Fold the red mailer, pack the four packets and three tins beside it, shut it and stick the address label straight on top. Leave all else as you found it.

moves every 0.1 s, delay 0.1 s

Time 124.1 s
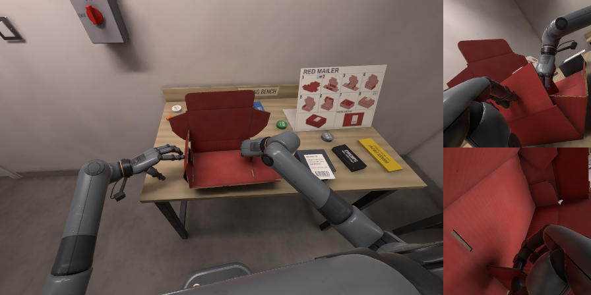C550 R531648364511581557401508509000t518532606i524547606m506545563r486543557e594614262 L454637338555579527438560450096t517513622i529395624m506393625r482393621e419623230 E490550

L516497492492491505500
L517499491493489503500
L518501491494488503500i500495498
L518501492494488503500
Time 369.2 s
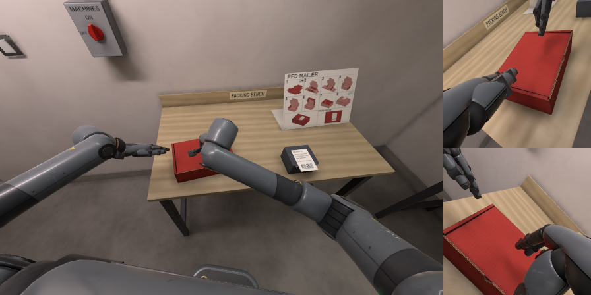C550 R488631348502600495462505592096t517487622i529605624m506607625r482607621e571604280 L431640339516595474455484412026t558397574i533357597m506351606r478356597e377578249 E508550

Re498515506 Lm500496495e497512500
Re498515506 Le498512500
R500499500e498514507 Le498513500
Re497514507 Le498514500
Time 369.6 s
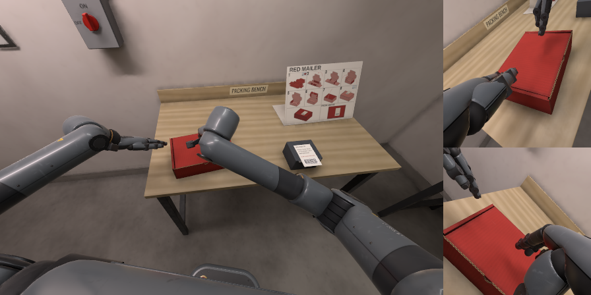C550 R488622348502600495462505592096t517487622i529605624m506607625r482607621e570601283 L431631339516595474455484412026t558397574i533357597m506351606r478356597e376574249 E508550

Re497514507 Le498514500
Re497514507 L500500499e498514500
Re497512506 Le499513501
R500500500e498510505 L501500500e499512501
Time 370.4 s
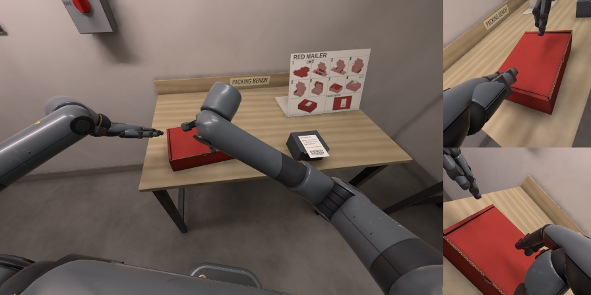C550 R488608348502600495462505592096t517487622i529605624m506607625r482607621e568597287 L431617339516595474454484412026t558397574i533357597m506352608r478356597e375570249 E508550

hold
hold
hold
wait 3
Rr501487502
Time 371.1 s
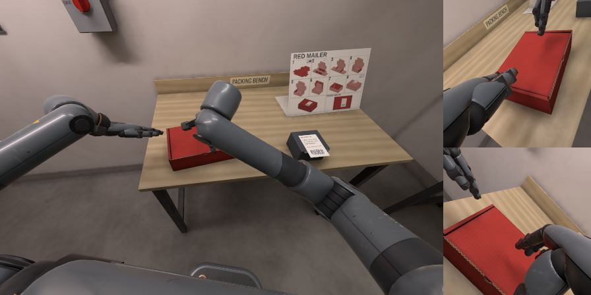C550 R488607348502600495462505592096t517487622i529605624m506607625r482607621e568597288 L431616339516595474454484412027t558397574i533357597m506350606r478356597e375571249 E508550

Rr503461495
Rr505440469
Rr504450451
Rr501476455 Lm500501500
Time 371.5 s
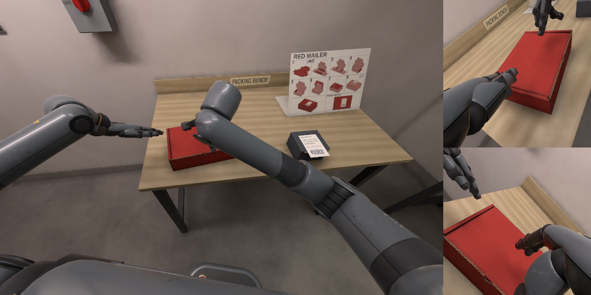C550 R488607348502600495462505592096t517487622i529605624m506607625r487552603e568597288 L431616339516595474454484412027t558397574i533357597m506350606r478356597e375571249 E508550

Lm500497496
Lm500496495
Rr500500497
Rr500500498
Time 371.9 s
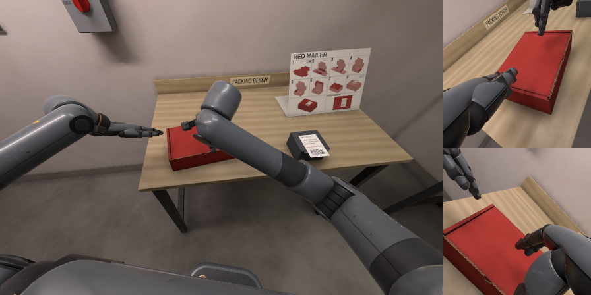C550 R488607348502600495462505592096t517487622i529605624m506607625r487540568e568597288 L431616339516595474454484412026t558397574i533357597m506351606r478356597e375571249 E508550

hold
R512500497502501501500t500512502i499494501m500495500 L500501503502503500500
R534500494506502502500t500518502i499489501m500489500 L500503508506509499500
R550500492508503502500t500516501i499490500m500488500 L500504511509513499500
R555499492509504502500t500512500i499493499m500488500 L500504512510514499500
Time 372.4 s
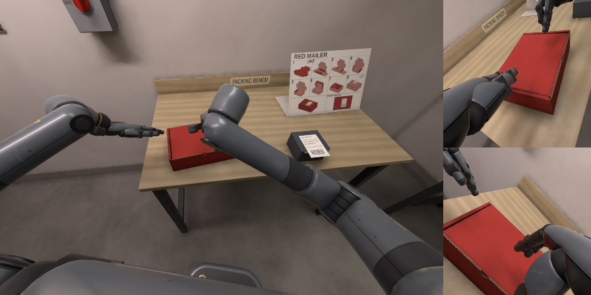C550 R495607347501600499463501593086t517498624i528598626m506601625r487540567e574600284 L431617340515596477449487415027t558397574i533357597m506350606r478356597e376572250 E508550

R554499491509504502500t500511500i499493499m500488500 L499505513510514499500
R552500491508504502500t500510500i499489500m500488500 L498506513509514499500
R552500492508504502500t500508500i499489500m500488500 L497506513509514499500m500501500
R553500492509504502500t500504500i499489500m500488500 L498505513510514499500m500497496
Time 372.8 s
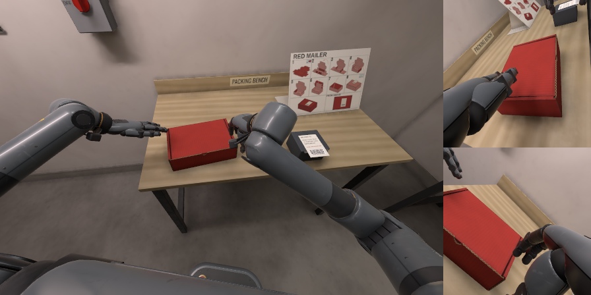C550 R517607343498599513469487594057t517513624i527586625m506586625r487540567e592605268 L430619346513598488432500427027t558397574i533357597m506350606r478356597e377576252 E508550

R554500491509504502500i499494500m500495500 L499505513510514498500m500496495
R554500491509503502500t500502500i500495500m500495500 L499505512510514499500
R553500492509503502500t500503500i500496500 L498505512509514499500
R552500492509504502500t500504500 L497505513509514499500
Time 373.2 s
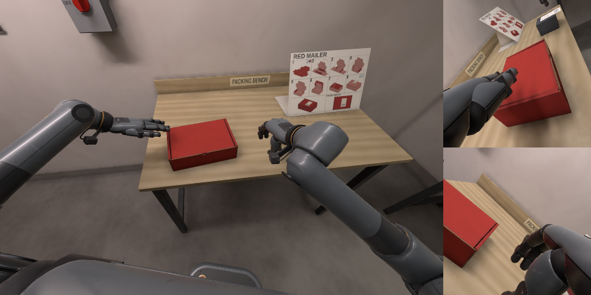C550 R540607340495596527475473593042t517517624i526576625m506576625r487540567e605605246 L430622352514599500418511444026t558397574i533357597m506351606r478356597e379581256 E508550

R552500491509504502500i500497499m500498499r500500499 L497506513510515499500
R553501491509504502500t500501500i500499500m500499500r500500499 L498506513510515499500
R553501491509504502500r500500501 L499504510507511499500
R553501492508504502500i500501500m500501500r500500501
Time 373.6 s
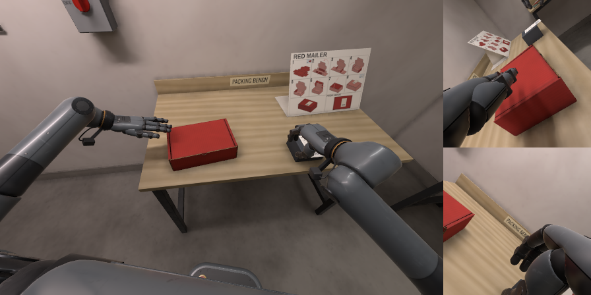C550 R563606337494591540481459589036t517520624i526572624m506572624r487540566e611602221 L429624358517598511408520466027t558397574i533357597m506350606r478356597e382586261 E508550

R553501492509504502500 L499500501501501500500
R551502492509504502500 Lm500501500
R544509494510504503500 L500500500m500497496
R532519499513503503500 Lm500496495
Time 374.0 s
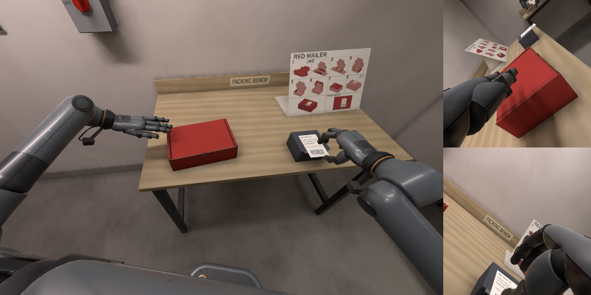C550 R583606334493586551486449585036t517520624i526573624m506573624r487540567e611597203 L429625360518597513407522471026t558397574i533357597m506351606r478356597e383587263 E508550

R519532503515502502500
R508542506517501502500
R500536505514500501500
R498518503507500501500
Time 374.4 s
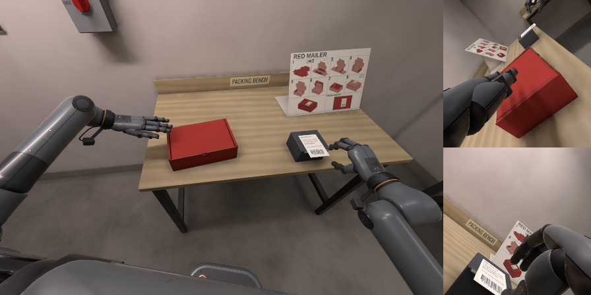C550 R596618335492571570492430571037t517520624i526573624m506573624r487540567e601603196 L429625360518597513407521470026t558397574i533357597m506351606r478356597e383587263 E508550

R499504501
hold
hold
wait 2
R500500501 L499500500
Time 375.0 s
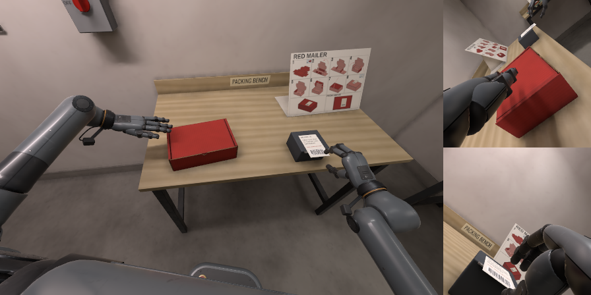C550 R595622336491567574492426566037t517520624i526573624m506573624r487540567e598606196 L429625360518597513407521470027t558397574i533357597m506350606r478356597e383587263 E508550

hold
Lm500501500
Lm500497496
Lm500496495
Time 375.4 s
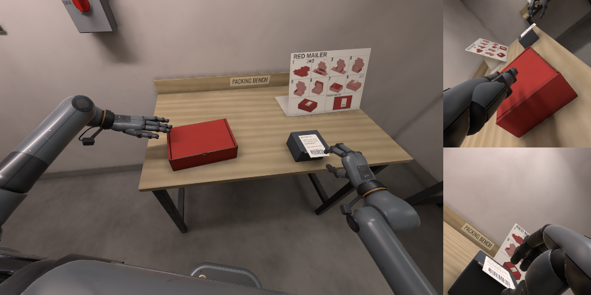C550 R595623336491567574492426566037t517520624i526573624m506573624r487540567e598606197 L429625360518597513407521470026t558397574i533357597m506351607r478356597e383587263 E508550

R500502501501500500500
R499510505508500501500
R498518510514500501500
R497519513514500501500 L500500500
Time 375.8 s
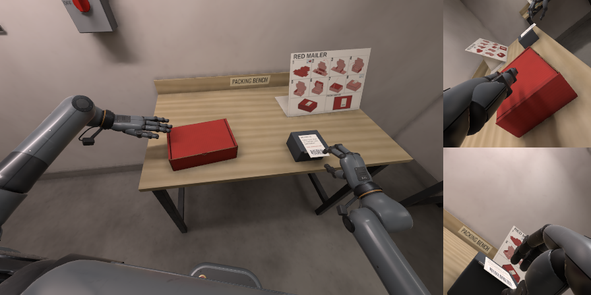C550 R595625338491561579493421560037t517520624i526573624m506573624r487540567e596608198 L429625360518597513407521470027t558397574i533357597m506350606r478356597e383587263 E508550

R497514515511500501500
R498507516
R498502515
R499500509
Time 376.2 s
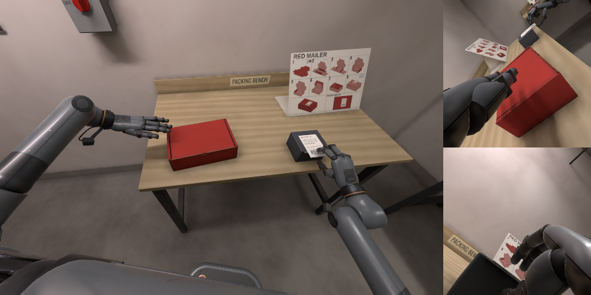C550 R594630344490550586494413550037t517520624i526573624m506573624r487540567e593613204 L429625360518597513407521470027t558397574i533357597m506350606r478356597e383587263 E508550

hold
Lm500501500
Lm500497496
Rt500503500i500498500m500498500 Lm500496495
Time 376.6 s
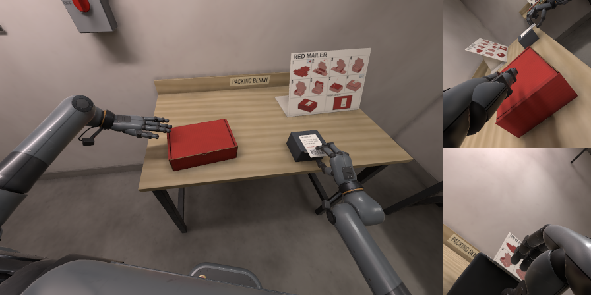C550 R594630346490550586494414550037t517520624i526573624m506573624r487540567e593614207 L429625360518597513407521470026t558397574i533357597m506351607r478356597e383587263 E508550

Rt500506500i500496500m500495500
Ri500496500
Rt499505500i500496500m500495500
Rt499504500i500496500m500495500
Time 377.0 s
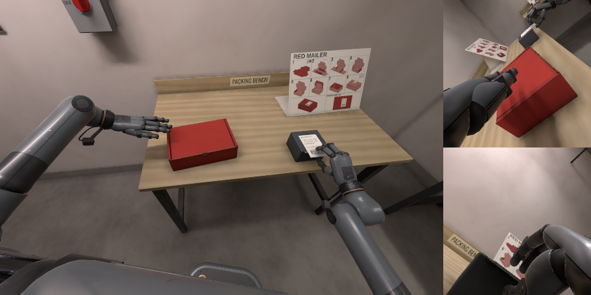C550 R594630346490550586494414550027t517525624i526569624m506569624r487540567e593614207 L429625360518597513407521470027t558397574i533357597m506351606r478356597e383587263 E508550

Rt500504500i500496500m500495500
Rt500505500i500496500m500495500
Rt500505500i500496500m500495500
Rt500505500i500496500m500495500
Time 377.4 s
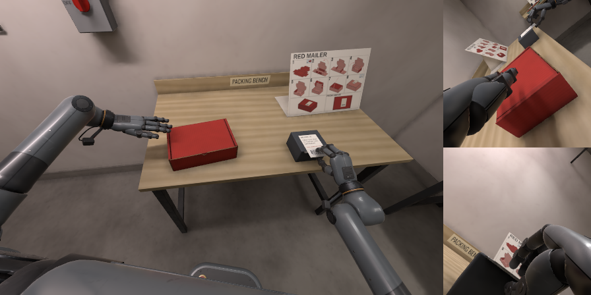C550 R594630346490550586494414550016t517531624i525564624m506563624r487540567e593614207 L429625360518597513407521470027t558397574i533357597m506350606r478356597e383587263 E508550

Rt500505500i500496500m500495500
Rt500505500i500496500m500495500
Rt500505500i500496500m500495500 Lm500501500
Rt500505500i500495500m500500499 Lm500497496
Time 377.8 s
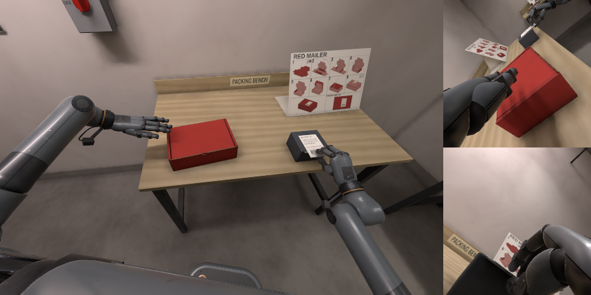C550 R594630346490550586494414550005t517537624i525559625m506557625r487540567e593614207 L429625360518597513407521470026t558397574i533357597m506351606r478356597e383587263 E508550

Rt500505500i500495500m500501500 Lm500496495
hold
Rt501505498i500498499m500496499r500500499
Rt501509496i500496498m500494498r500500497
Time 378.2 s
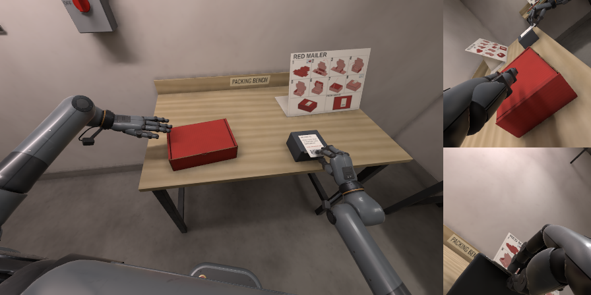C550 R594629346490550586494414550002t517539625i524557625m506558625r487540567e593614207 L429625360518597513407521470026t558397574i533357597m506351606r478356597e383587263 E508550

Rt501512495i500494497m500493497
Rr500500497
Rt501509497i499494498r500500497
Rm500493497r500500497
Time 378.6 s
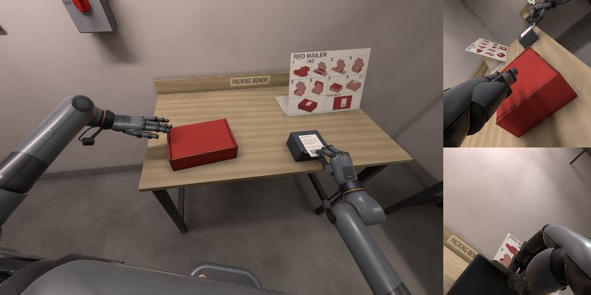C550 R594629346490550586494413549000t517542623i524557624m506557625r487540564e593614207 L429625360518597513407521470027t558397574i533357597m506350606r478356597e383587263 E508550

Rr500500497
Rr500500497
hold
Rr500501497 Lm500501500
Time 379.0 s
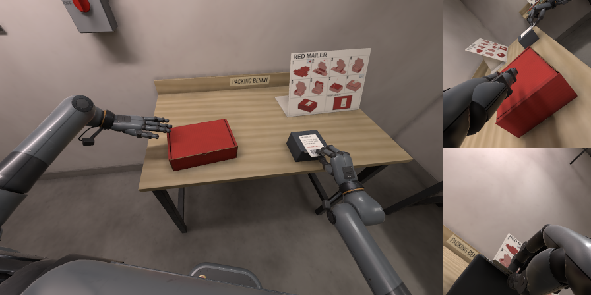C550 R594629346490550586494413549000t517542623i524556624m506557625r487540560e593614207 L429625360518597513407521470027t558397574i533357597m506350606r478356597e383587263 E508550

Lm500497496
Lm500496495
Rr500501499
hold
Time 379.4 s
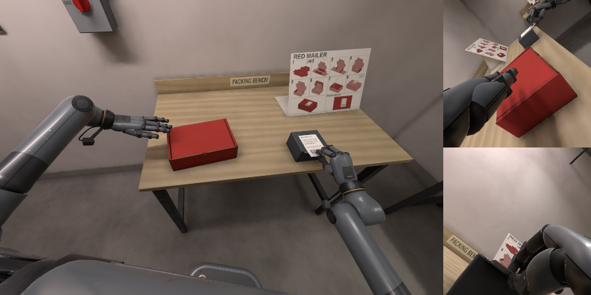C550 R594629346490550586494413549000t517542623i524556624m506557625r487541557e593614207 L429625360518597513407521470026t558397574i533357597m506351607r478356597e383587263 E508550

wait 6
R500499500
R500496500
R500493500 Lm500501500
R500490500 Lm500497496
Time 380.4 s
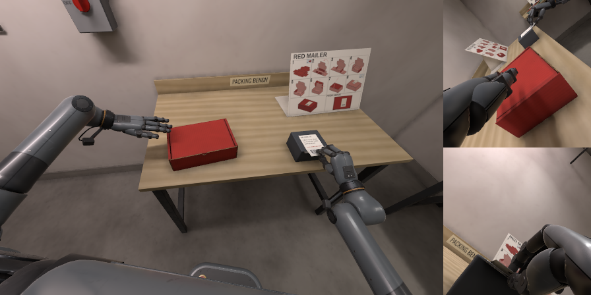C550 R594628346490550586494413550000t517542623i524556624m506556624r487542557e593614206 L429625360518597513407521470027t558397574i533357597m506350606r478356597e383587263 E508550

R500487499 Lm500496495
R500485498
R500481497
R500475497i500494497r500501500
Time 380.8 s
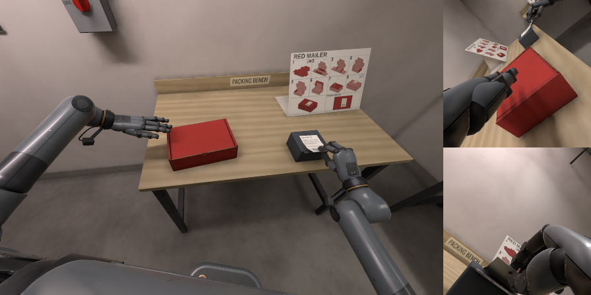C550 R594624346490550586494414550000t517542623i524555624m506555624r487542557e593614206 L429625360518597513407521470026t558397574i533357597m506351606r478356597e383587263 E508550

R500468497
R501463497
R501462497
R500467497
